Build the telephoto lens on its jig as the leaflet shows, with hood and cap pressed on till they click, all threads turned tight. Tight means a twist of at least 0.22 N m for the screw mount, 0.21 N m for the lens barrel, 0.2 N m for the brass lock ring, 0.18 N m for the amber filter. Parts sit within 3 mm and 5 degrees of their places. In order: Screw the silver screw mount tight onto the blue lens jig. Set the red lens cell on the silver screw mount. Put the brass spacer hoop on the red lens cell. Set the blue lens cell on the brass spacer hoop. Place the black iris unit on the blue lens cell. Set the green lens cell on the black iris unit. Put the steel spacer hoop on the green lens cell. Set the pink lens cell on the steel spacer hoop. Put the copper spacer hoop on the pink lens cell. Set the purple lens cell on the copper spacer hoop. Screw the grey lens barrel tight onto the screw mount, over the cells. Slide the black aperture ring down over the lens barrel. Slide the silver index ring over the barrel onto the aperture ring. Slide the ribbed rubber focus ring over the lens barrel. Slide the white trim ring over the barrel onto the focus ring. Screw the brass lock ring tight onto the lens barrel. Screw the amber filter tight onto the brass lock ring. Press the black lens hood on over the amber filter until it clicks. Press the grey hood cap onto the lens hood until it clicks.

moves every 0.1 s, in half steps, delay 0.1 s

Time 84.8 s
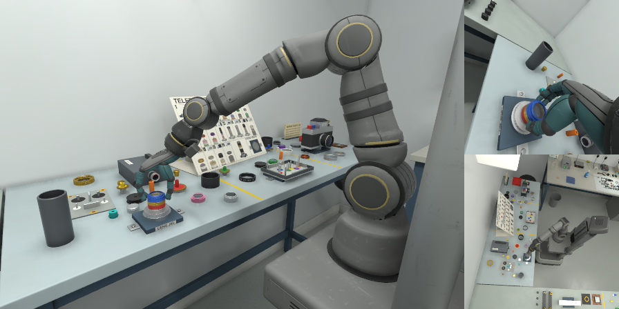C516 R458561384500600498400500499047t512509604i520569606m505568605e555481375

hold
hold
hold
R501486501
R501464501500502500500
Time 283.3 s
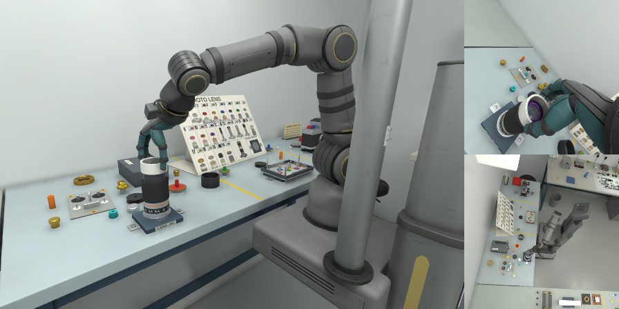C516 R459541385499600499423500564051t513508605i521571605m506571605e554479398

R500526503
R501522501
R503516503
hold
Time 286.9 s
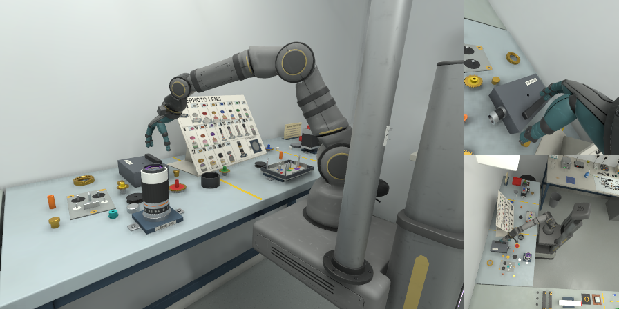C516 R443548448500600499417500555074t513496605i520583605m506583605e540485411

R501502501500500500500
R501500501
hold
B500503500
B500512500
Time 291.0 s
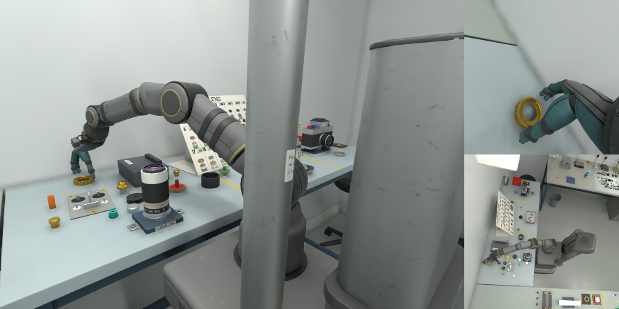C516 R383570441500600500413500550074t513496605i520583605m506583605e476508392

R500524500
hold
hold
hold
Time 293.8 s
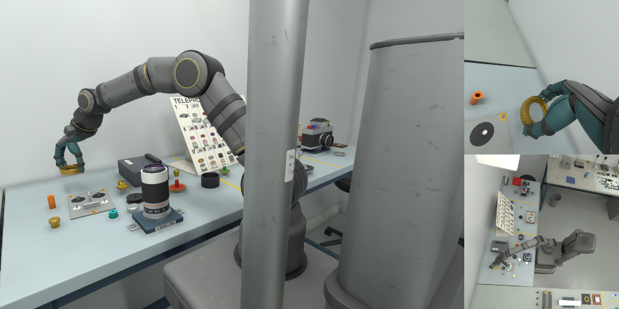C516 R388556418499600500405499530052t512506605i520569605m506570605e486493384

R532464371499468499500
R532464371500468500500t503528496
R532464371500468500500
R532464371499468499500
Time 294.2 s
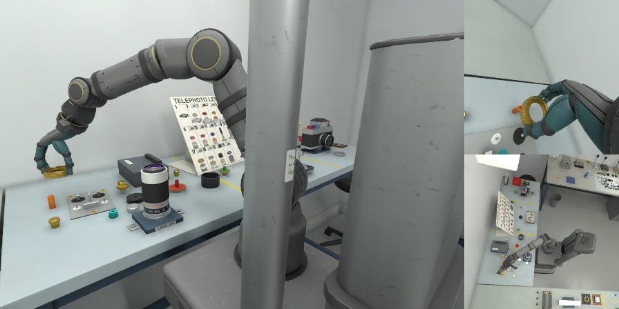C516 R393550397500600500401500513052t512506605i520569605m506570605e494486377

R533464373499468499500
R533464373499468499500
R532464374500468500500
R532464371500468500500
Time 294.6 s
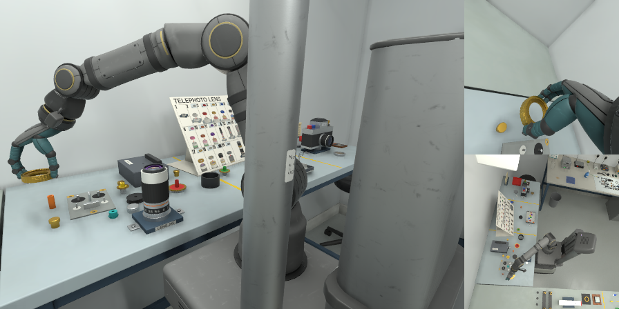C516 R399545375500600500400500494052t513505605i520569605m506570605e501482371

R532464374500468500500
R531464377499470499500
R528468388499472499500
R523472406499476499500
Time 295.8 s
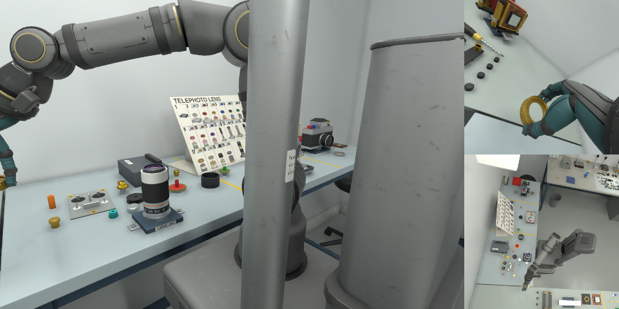C516 R407536341500600500406500466052t514505605i520569605m506570605e508479364

B500476500
B500463500
B500453500
B500445500
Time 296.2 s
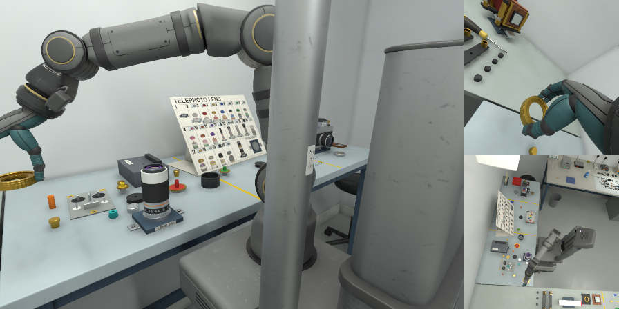C516 R416535348500600500406500466052t514505605i520569605m506570605e515479370

B500439500
Rt501528495 B500435500
B500435500
B500437500
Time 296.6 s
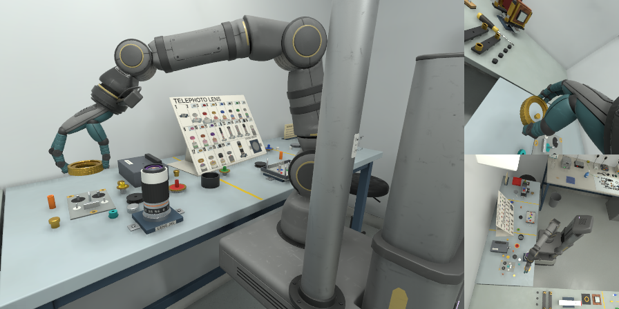C516 R436535365499600500406500466051t513505605i520569605m506570605e534479386

B500442501
B500449501
B500458500
B500469500
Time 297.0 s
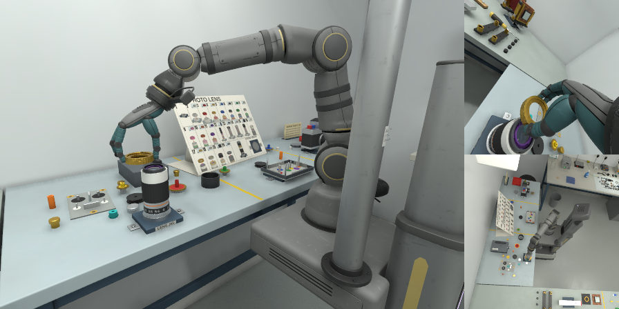C516 R456535382499600500406499465051t513506605i520569605m506570605e556479405

B500481500
hold
hold
hold
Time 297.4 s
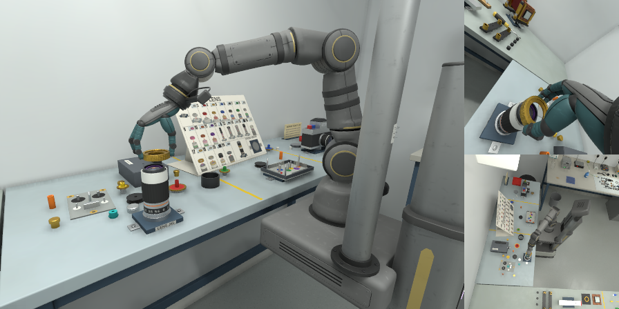C516 R459535385499600500406499465051t513506605i520569605m506570605e560479408

hold
hold
R499508501
R494516500499500501500
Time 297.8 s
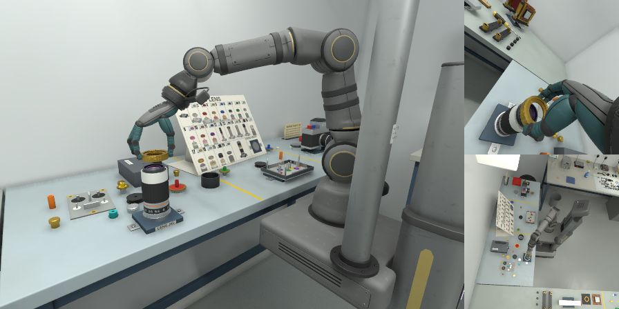C516 R459535385499600500406500465051t513506605i520569605m506570605e560479408

R494522500
R497522500
R501520501
R501516501
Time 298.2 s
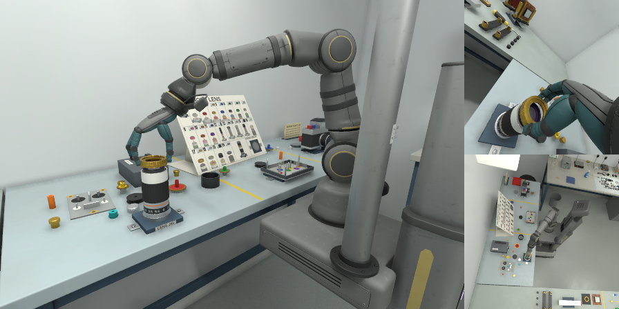C516 R458540384499600499406499465051t513506605i520569605m506570605e559480409

hold
R500504503t500527496
hold
hold
R501500504500536500500
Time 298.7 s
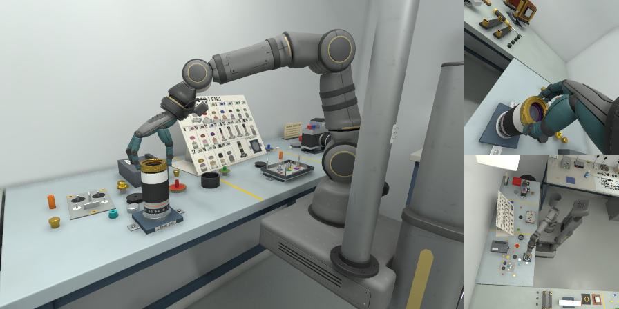C516 R458541384499600499406499465051t513506605i520569605m506570605e558480409

R501500504500572500500
R503500503500600500500
R503500506499612501500
R501498507500622503500
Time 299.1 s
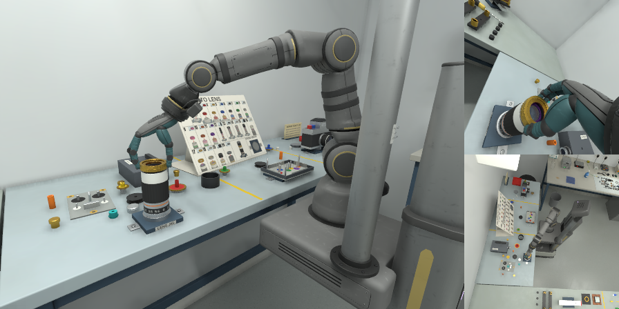C516 R458541384500600500400500495051t512506605i521569605m506570605e559479407

R501498507501628501500
R501498507501634501500
R503498506501636501500
R503498506501636501500
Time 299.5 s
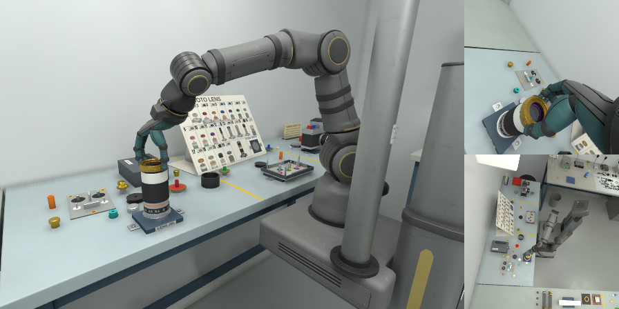C516 R458541384499600500427500569051t512506605i521569605m506570605e548484402

R503498506501634501500
R504498504503614500500t503528496i498487498
R506498503501574499500
R506498503
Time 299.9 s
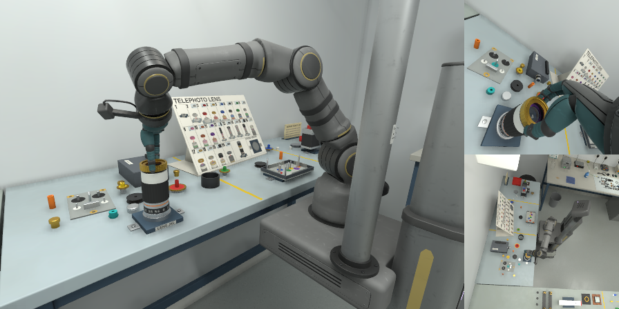C516 R458541385499600501484499599051t512505605i521568605m506569605e535492396

hold
hold
R503498503500500500500
Rt500523498i499490499m499489498
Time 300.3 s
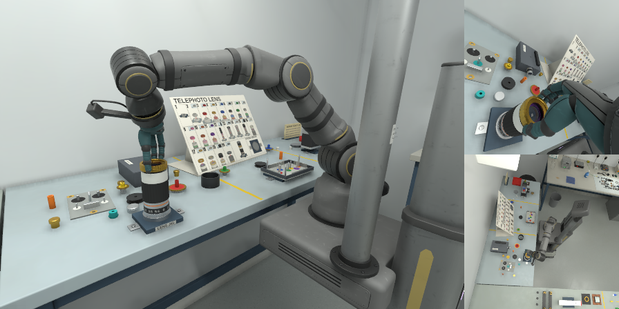C516 R458541385500600501500499600051t514505605i520569605m506569605e532495394

R503498503500498500500t500509500i500496500m500496499
R503498503500494500500t500499500i500501500m500501500
R503498503500490500500t500499500
R501500501500482500500t500499500i500502500m500502500
R500500503500452500500t500499500i500502500m500503500
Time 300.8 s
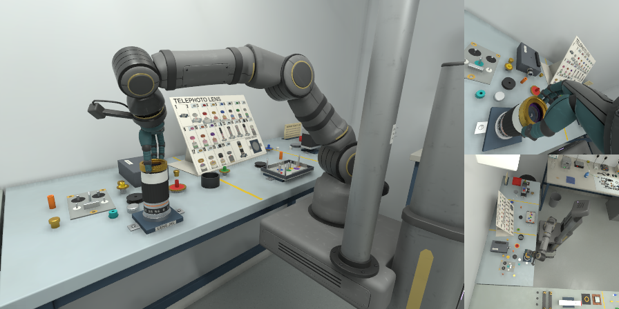C516 R458541385499600502497498600056t515502605i521570605m506570605e532495394

R500498503500414500500t499496500i500506500m500506500
R503498503500386500500t499493500i499509500m500509500
R503498500500372500500t498495500
R503500500500370500500t499499500
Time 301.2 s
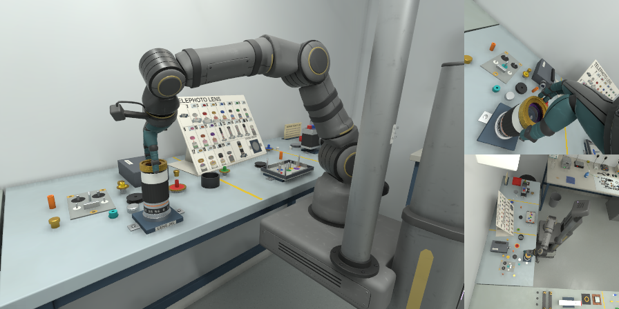C516 R458541385499600501443499582070t513496605i520579606m506579606e546485401

R503498500500370500500t499502500
R503498500500372500500t500503500
R501498501500376500500
R500498503499380501500
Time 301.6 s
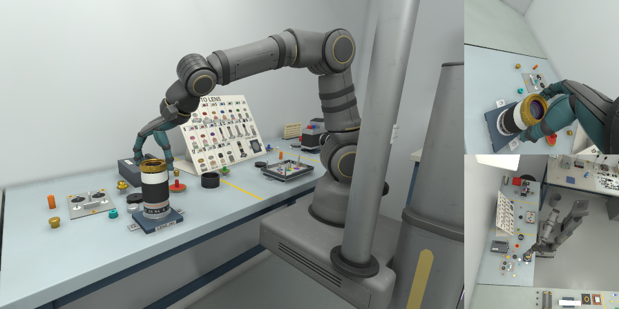C516 R459541385500600501405500531069t513498605i520580606m506580605e556480405

R497496503499384501500
R496494504497382503500
R496494501497378503500
R496494501497372503500
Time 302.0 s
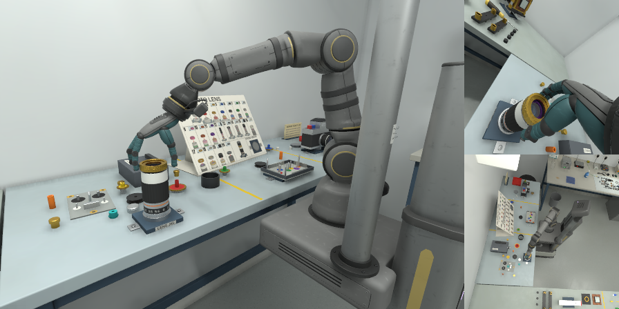C516 R459542385501600501410501456069t513499605i520580606m506580605e557480410

R497494500499368501500
R497496500497366500500
R500498500497366500500
R500498503497368500500
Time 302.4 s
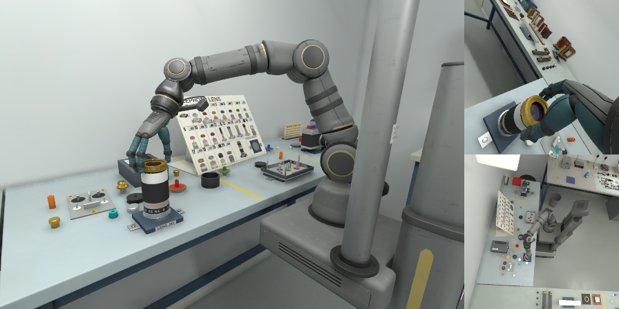C516 R459541384500600501456501410069t513499605i520580606m506580605e547484417

R500498503500368500500
R501500504500388500500
R503504503501428499500
hold
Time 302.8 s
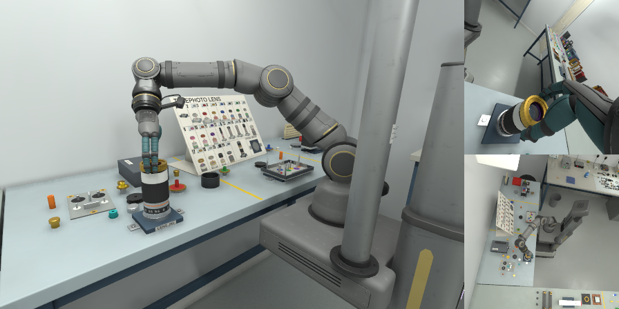C516 R458541384499600500529500404069t513499605i520580606m506580605e525502420

hold
R503498503
hold
Rt500501500i500499500m500498500
Rt500504500i500496500m500495500
hold
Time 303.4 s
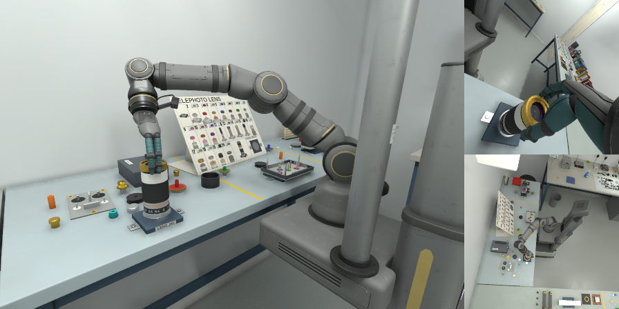C516 R459541385500600501533501406068t513499605i520580606m506580605e524503419

Rt500504500i500496500m500495500
Rt500504500i500496500m500495500
Ri500496500m500495500
Rt500504500i500496500m499500500
Rt500504500i500496500m500501500
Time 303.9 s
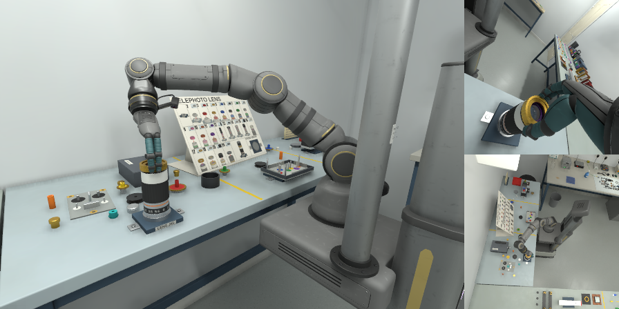C516 R459541385500600501533501406055t513506605i520573605m505574606e524503419

Rt499500500i500501500m500499500
Rt500509500i500496500m500493499
Rt501519498i499490499m500489498
Rt502528495i499485498m500486497
R501498501499504501500i499486499
R500498500499538501500t501528494i499485498m499484497
R500496500499580501500t501527495
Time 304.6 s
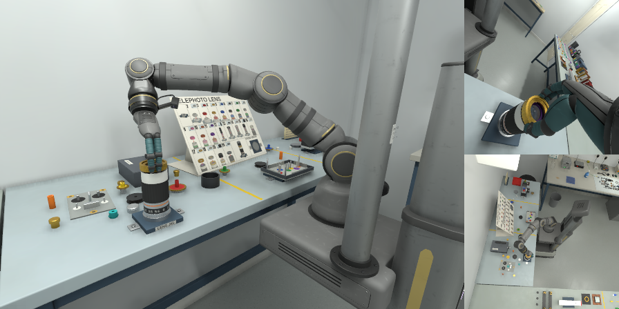C516 R459541385500600500533501406051t513508605i520571605m506572605e524503419

R501498501500612500500
R501498501499628499500t501528495i498486499m500485497
R500498503499632499500
R500498503499634501500
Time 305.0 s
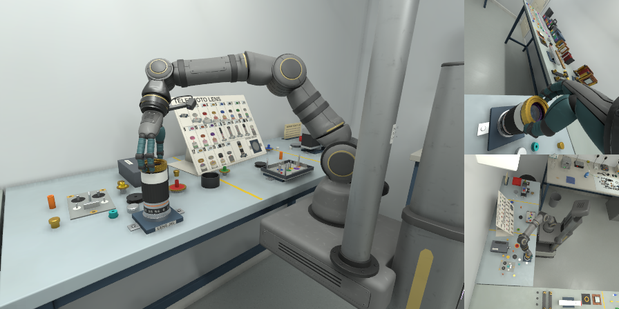C516 R459541384500600501471501404051t513507605i520570605m505571605e543487420

R501498504499634501500
R501498504499634501500
R500498506499628501500
R501498504499622501500
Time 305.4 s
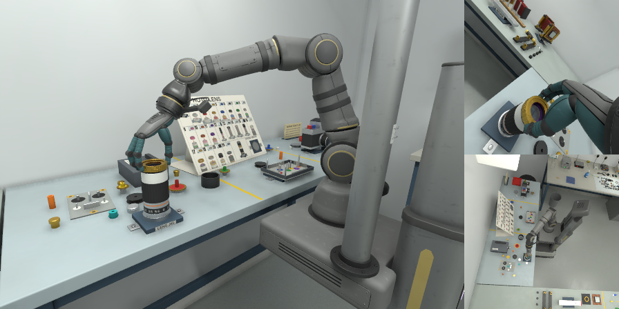C516 R459541384501600500418501443051t513508605i520571605m505572605e555481412

R501498504500618500500
R501498504501620501500
R501498504501624501500
R500498506503628503500
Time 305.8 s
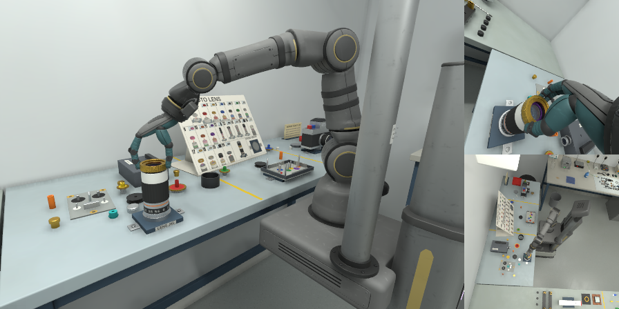C516 R459541384502600499400502509051t513509605i520572605m506573605e559479406

R500498506503632500500
R501498504503634500500
R501498504503636500500
R503498506503636500500
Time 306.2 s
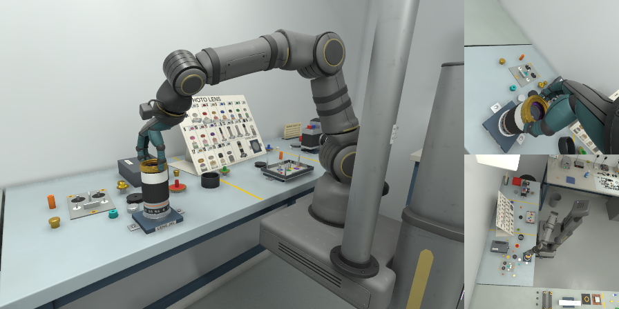C516 R458541384500600498440502580051t514508605i521571605m506572605e544485400

R504498504501614499500
R506498503501574499500
hold
hold
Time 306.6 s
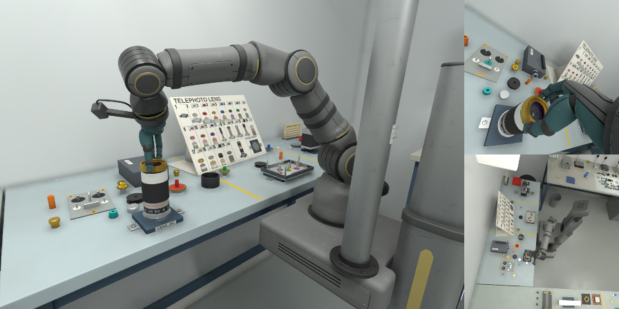C516 R458541384500600499495501600051t515508605i521571606m506572605e533494394

R503498503
hold
hold
R503498503500496500500t499523496i498488499m500488498
R503498503500492500500t499509500i499495500m500496500
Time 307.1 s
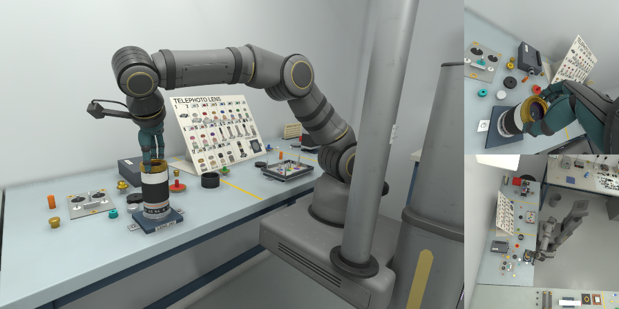C516 R458541384500600500498500600051t515508605i521571606m506571605e532495394

R503498503500488500500t500499500i500501500m500501500
R503498503500480500500t500499500
R501498501500448500500t499499500i500502500m500502500
R501498501500412500500t499499500i500503500m500503500
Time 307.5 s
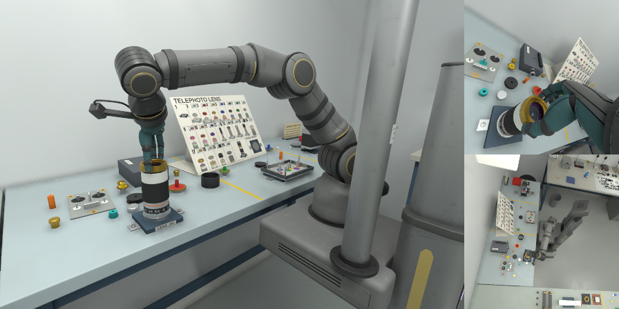C516 R458541384499600500493500600055t516505605i520572606m506572605e534493395

R501498501500384500500t499495500i500505500m500505500
R501498501500372500500t498492500i500508500m500508500
R503500500500370500500t498494500i500505500m500505500
R503500500500370500500t498498500
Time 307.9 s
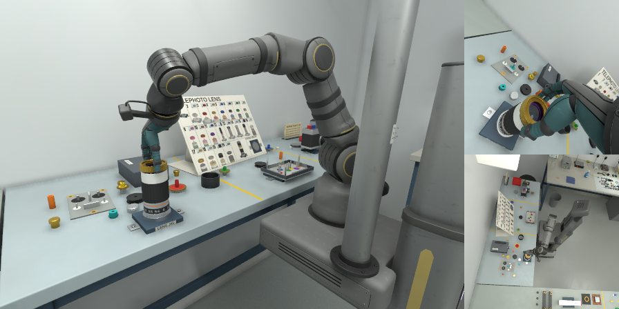C516 R458541384500600500433501574068t515499605i521579606m506579606e550482402

R501498501500374500500
R501498501499376501500
R498496504500382503500
R498496504498384504500
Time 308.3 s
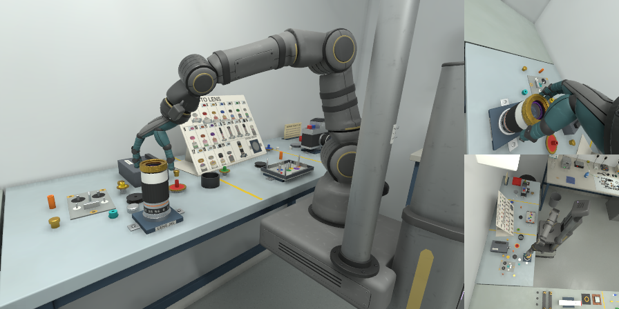C516 R459542384502600500402502519070t513498605i520580606m506580605e558480405

R497496506498384504500
R496496504497378503500
R496496501497372503500
R497496500496368501500
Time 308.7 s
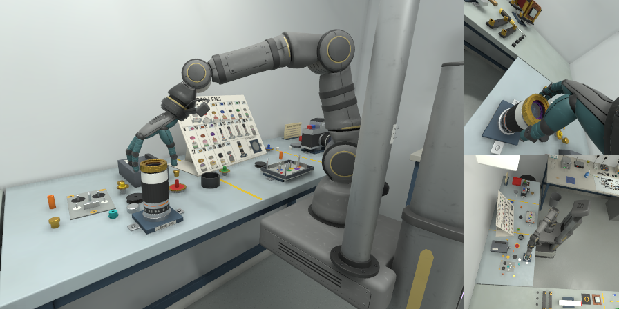C516 R459542385501600501411501454070t513498605i520580606m506580605e557480410

R499496501497368500500
R500496503497368500500
R501498504499368501500
R501498504499370501500
